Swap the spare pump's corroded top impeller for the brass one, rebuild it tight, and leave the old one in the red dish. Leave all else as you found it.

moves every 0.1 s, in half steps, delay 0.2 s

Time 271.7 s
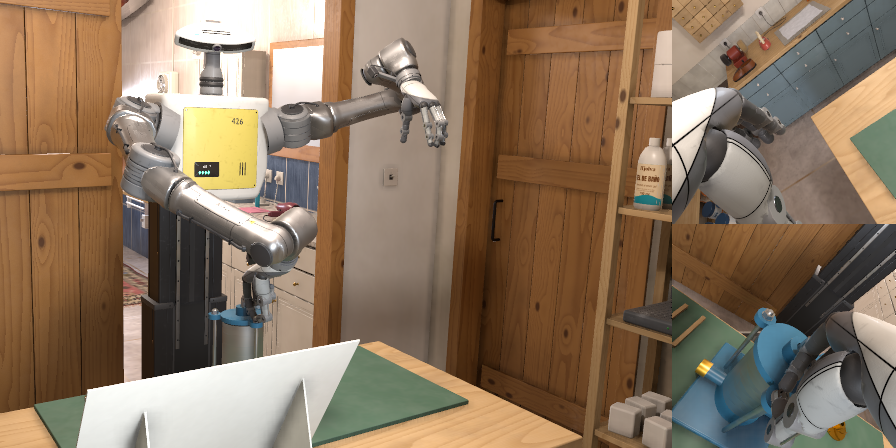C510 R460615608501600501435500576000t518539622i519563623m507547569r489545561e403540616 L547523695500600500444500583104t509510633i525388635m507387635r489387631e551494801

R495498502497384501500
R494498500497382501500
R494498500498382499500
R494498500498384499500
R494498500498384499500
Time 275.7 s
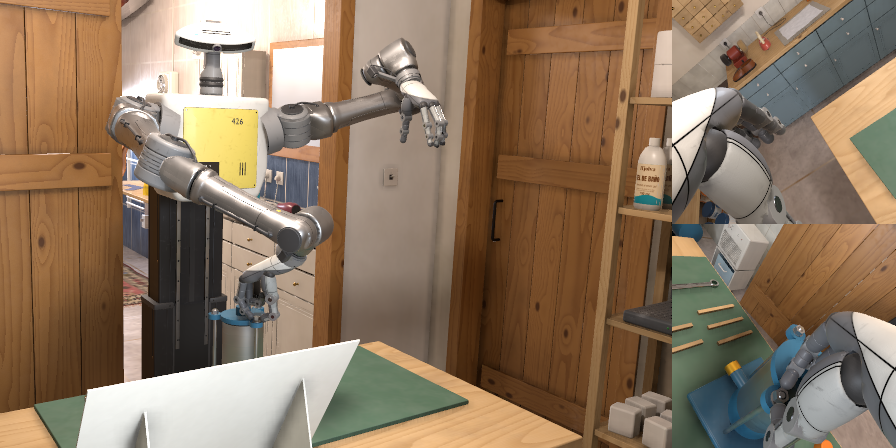C510 R460615608500600500417500556007t517534622i519568624m507547580r489543571e408537617 L547523695500600500444500583104t509510633i525388635m507387635r489387631e551494801

R495498496499608497500
R496498499499608497500
R496498499501608498500e397532485
R494498498501608496500
R494498498499608496500
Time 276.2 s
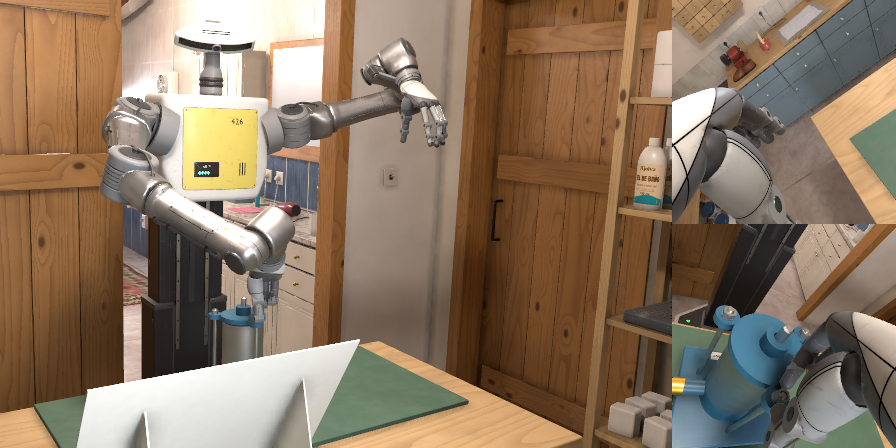C510 R460615607499600499500501600007t517534622i519568624m507547580r489543571e389544612 L546523695500600500444500583104t509510633i525388635m507387635r489387631e550494801

R494498500499608496500
R496498501499584496500
R497496501499544496500
R499498502
hold
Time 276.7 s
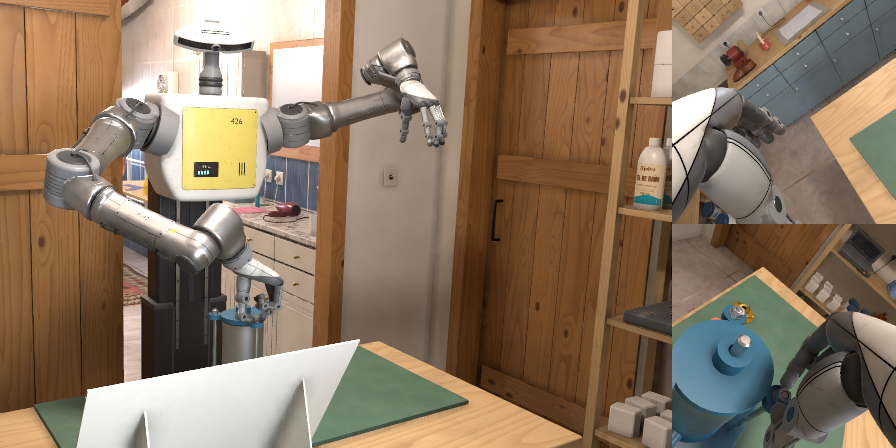C510 R459615607499600500579501561007t517534622i519568624m507547580r489543571e362546610 L546523695500600500444500583104t509510633i525388635m507387635r489387631e550494801

hold
hold
hold
Rt500501500i500498500
Rt501504500i500495500
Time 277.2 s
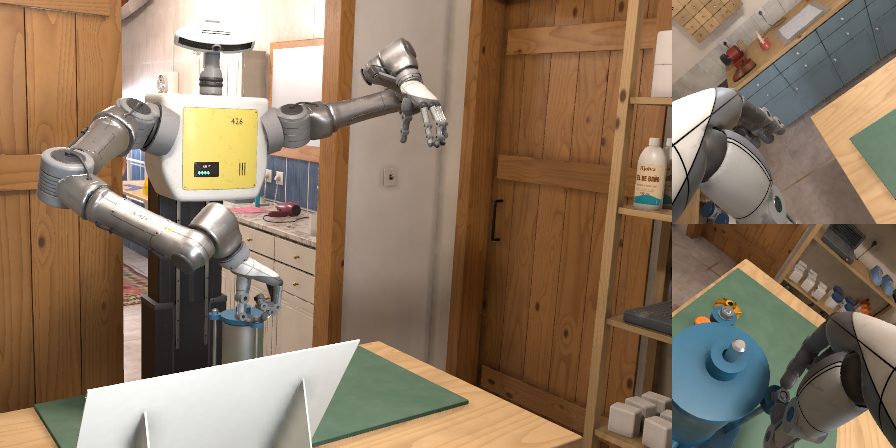C510 R460615607500600500583500556007t517534622i519568624m507547580r489543571e360546610 L547523694500600500444500583104t509510633i525388635m507387635r489387631e551494801

Rt501505500i501494500
Ri501494499
Rt501505500i500500499
Rt500503499i500496498
Rt501506498i501493497m500500498r500501498
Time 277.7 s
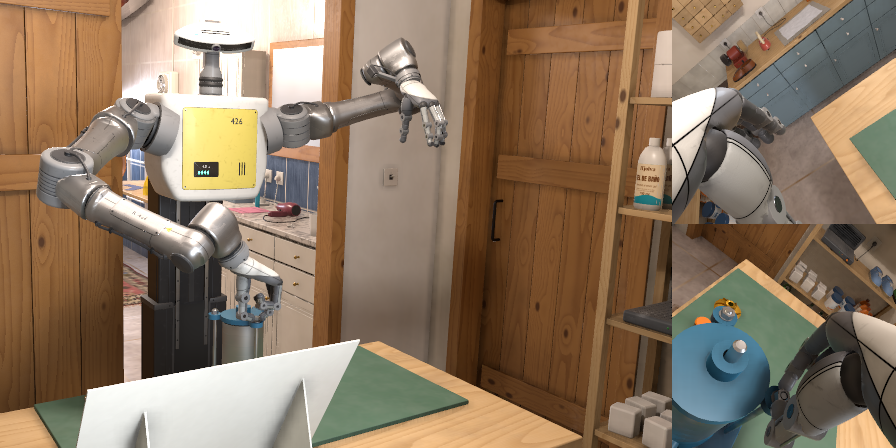C510 R460615607500600500583500556002t517537622i519564625m507547580r489543571e360546610 L546523695500600500444500583104t509510633i525388635m507387635r489387631e551494801

Rt501508497i502489496m500500496r500500497
R497498501500498500500t501508497r500500497
R497498501500480500500t501508497m500500497r500500497
R497498501500454500500t500508497m500500497r500500497
R497498501500424500500t500508497m500500497r500500497
R499498502500400500500t500508497m500500497r500501497
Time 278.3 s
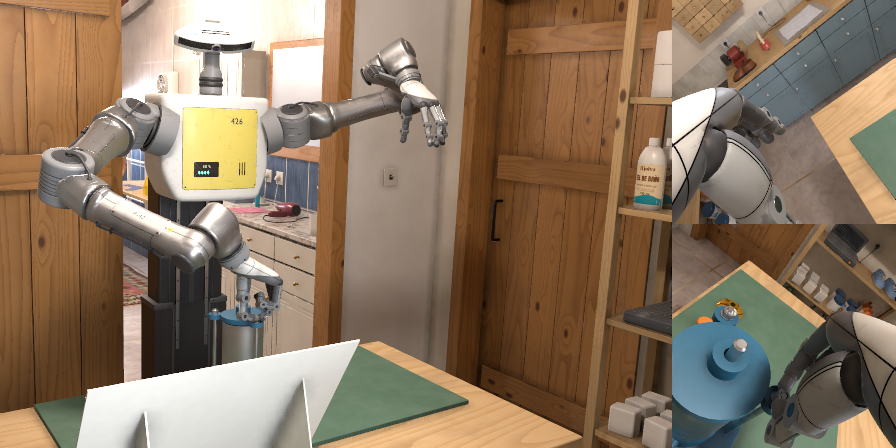C510 R460615607500600500580500561000t518539622i519563624m507547576r489543568e362546610 L546523695500600500444500583104t509510633i525388635m507387635r489387631e551494801

R499498504499388502500t500508497m500500497r500501497
R499498504499384502500
R499498504497384501500t500508497m500500497r500501497
R498498506497384501500
R496498505497382503500
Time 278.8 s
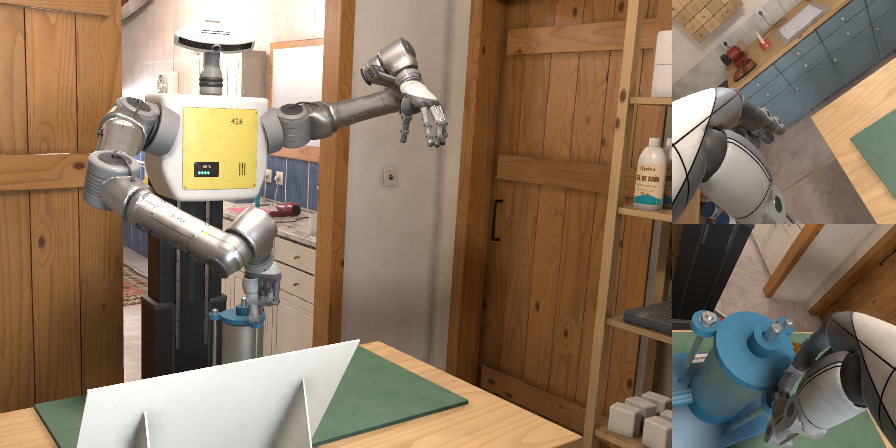C510 R460615607501600501505499600000t518539622i519563624m507547571r489544563e386546612 L547523694500600500444500583104t509510633i525388635m507387635r489387631e551494801

R497498503497382503500t501508498m500501498r500501499
R497498503497384503500
R497498503497384501500
R495498502497384501500t501509497
R495498502497384501500
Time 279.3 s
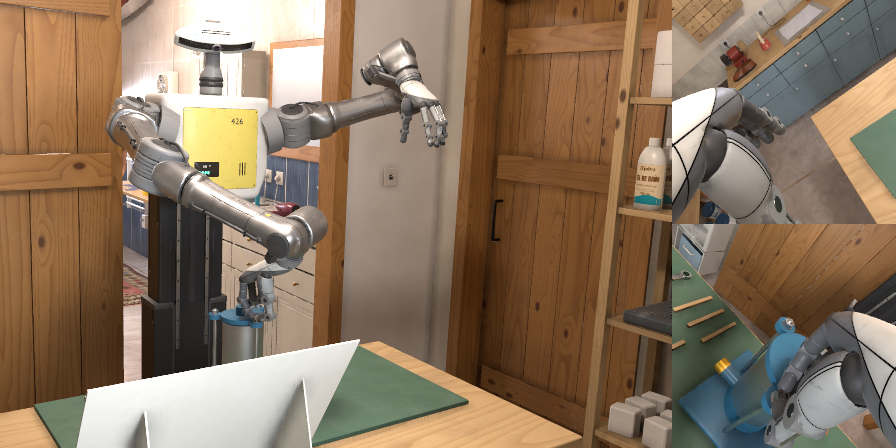C510 R460615608501600501416500554001t518538622i519562624m507548568r489546560e407538617 L547523695500600500444500583104t509510633i525388635m507387635r489387631e551494801

R495498502497384501500
R495498502498382499500
R496498501498382499500
R496498501500384500500
R496498501500384500500
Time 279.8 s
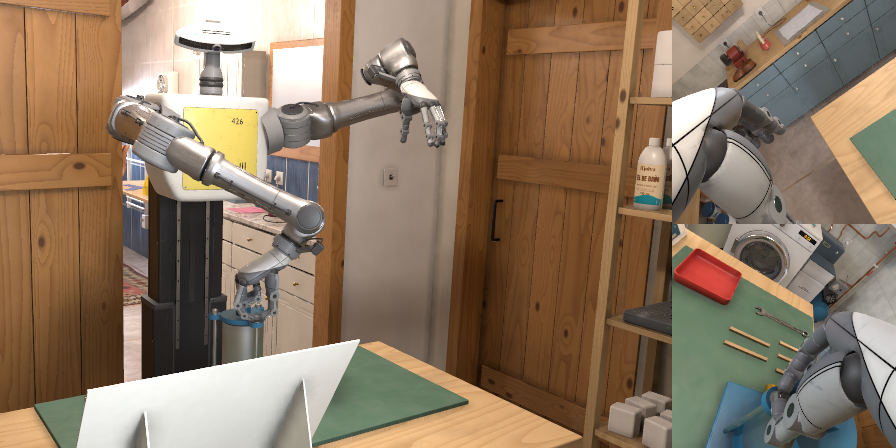C510 R459615608500600500411500454001t518538622i519562624m507548567r489546560e408525615 L547523695500600500444500583104t509510633i525388635m507387635r489387631e551494801

R496498501500384500500
R496498501501384498500
R496498501501382498500e432452482
R496500501501382496500
R497498501501382496500
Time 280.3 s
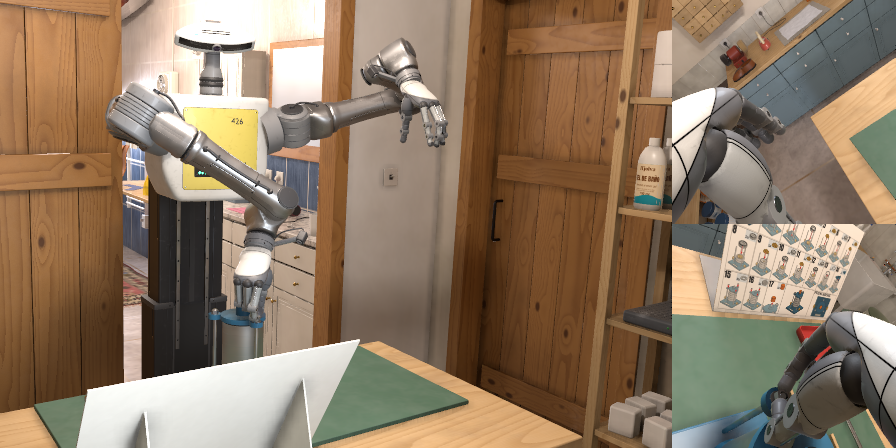C510 R459615607499600500494500400001t518538622i519562624m507548567r489546560e396511611 L547523695500600500444500583104t509510633i525388635m507387635r489387631e551494801

R497498501501384496500e440458496
R497500501503388499500
R497498501503424499500
hold
R495498502503494497500
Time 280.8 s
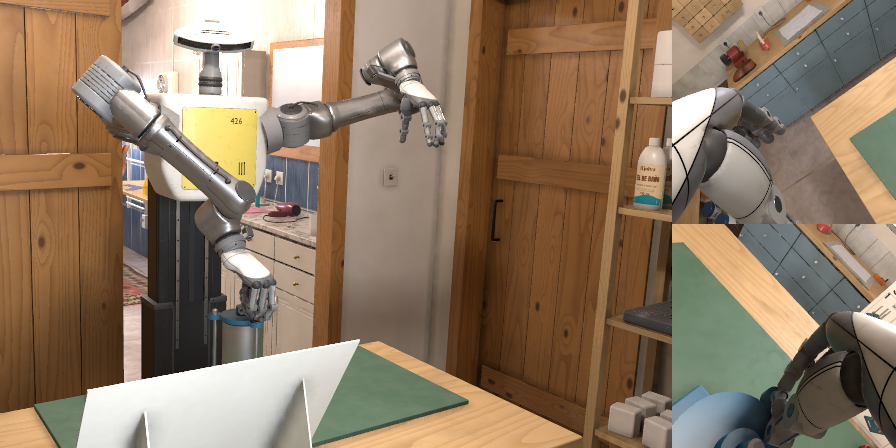C510 R459615607499600499583500445001t518538622i519562624m507548567r489546560e382499609 L546523695500600500444500583104t509510633i525388635m507387635r489387631e551494801

hold
R495500502
R495500502500502500500t501507498i501493497
R495500502500514500500t500503499i500497499
R495498502500532500500t500499500i500501500
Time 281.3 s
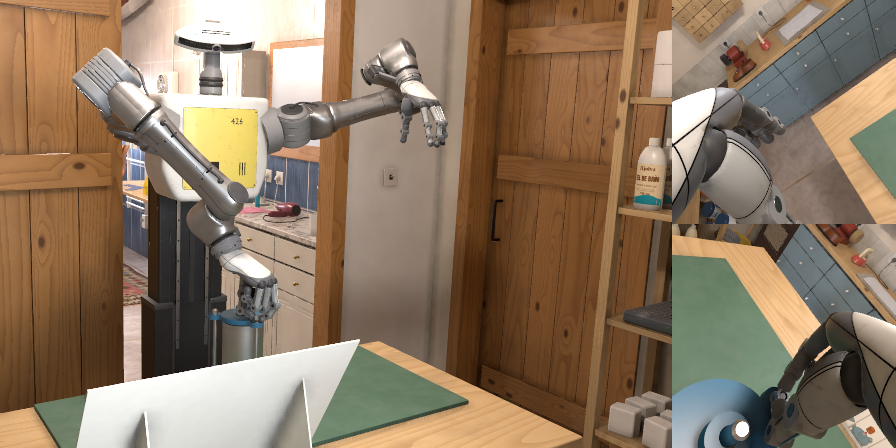C510 R459615607500600500590500457001t518538622i519562624m507548567r489546560e382497610 L547523695500600500444500583104t509510633i525388635m507387635r489387631e551494801

R495498502501562498500e500536494
R495496502501590498500t500499500
R496496505500606500500t500499500i500500499
R498498506499610502500t500497500i500502500e571542508
R500500506499608502500t499496499i499503499
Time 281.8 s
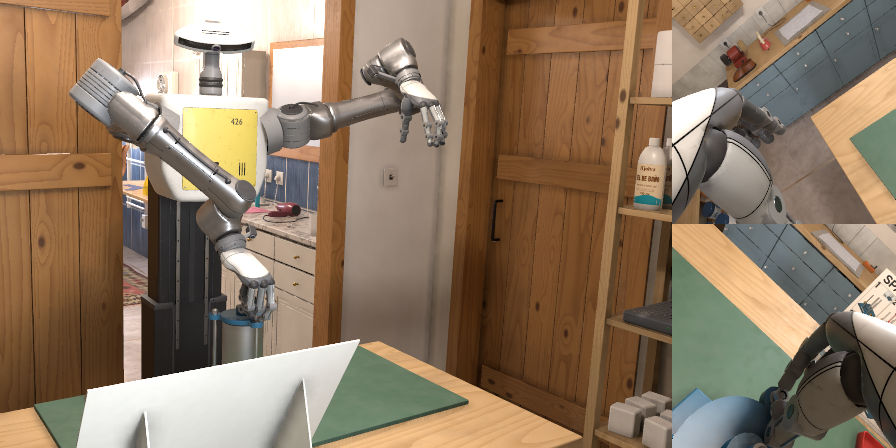C510 R459615607500600501565500424003t517537622i519565625m507548567r489546560e381504609 L546523695500600500444500583104t509510633i525388635m507387635r489387631e551494801

R500502506497608501500t499495500
R500502506497608501500t500498500m500499504r500499503
R501502504499610502500t500501500m500499506r500499506
R499502504499610502500m500500508r500499506
R499500504499608502500t500501500m500500507r500499506
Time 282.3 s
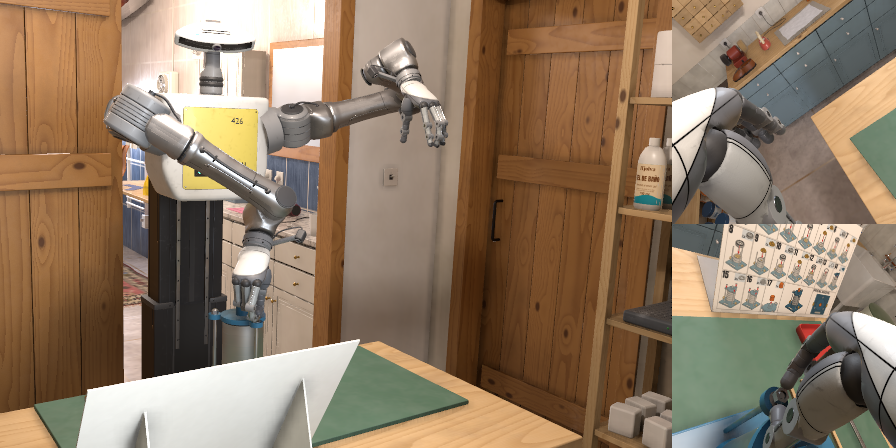C510 R459615608501600500473500404009t517532622i518568624m507548568r489546561e398515611 L547523695500600500444500583104t509510633i525388635m507387635r489387631e551494801

R501498504500608500500m499500506r500499505
R501498503500608500500m499499504r500499504
R500500500500608500500m500500502
R497502501500608500500m500500501e523538514
R497500501501608498500
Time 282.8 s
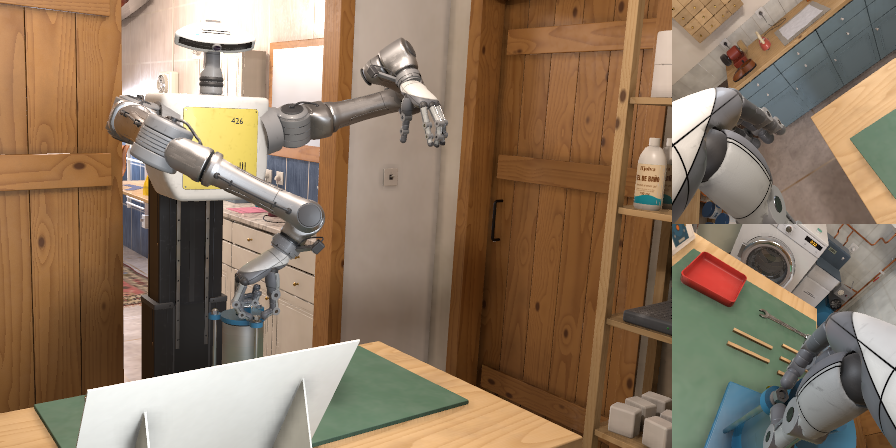C510 R460615608500600500405500469008t517534622i518568624m507547579r489544570e408528616 L547523695500600500444500583104t509510633i525388635m507387635r489387631e551494801

R501498498501608498500m500500501
R499500497501608498500
R496500499501608498500
R496500499499608497500
R495498496499608497500
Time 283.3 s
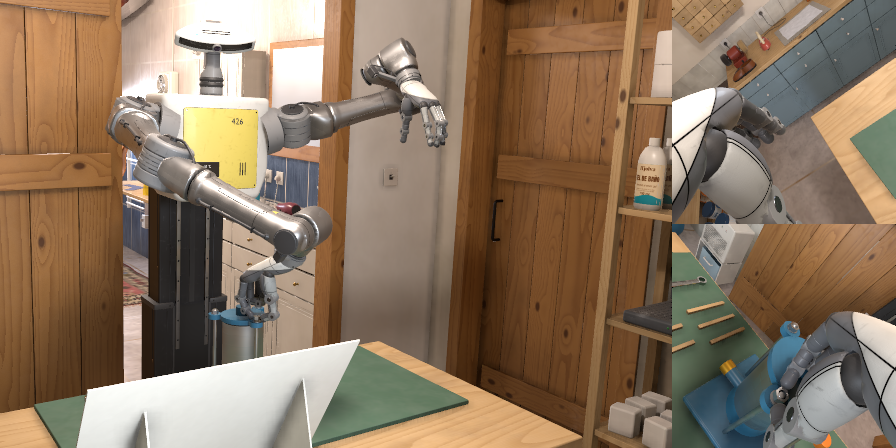C510 R460615608499600500422500562007t517534622i518568624m507547580r489544571e407538617 L547523695500600500444500583104t509510633i525388635m507387635r489387631e551494801

R496498499501608498500
R496498499501608498500
R496500499499608497500
R494498498499608496500
R494498498499608496500
